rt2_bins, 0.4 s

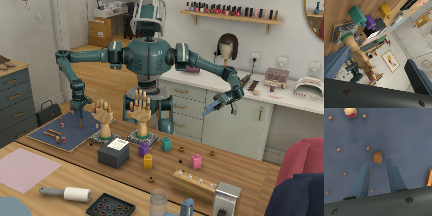R 383 -399 73, 0 0 -100, 95 -33 0, 29. L 545 305 212, 37 -85 -38, 72 0 70, 100. Base. Camera 2016 -13 960, -89 5 -45, 4 100 3

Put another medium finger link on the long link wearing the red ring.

0 128 128 100 128 128 128 187 128 128 128 128 128 128 24 128 128 128
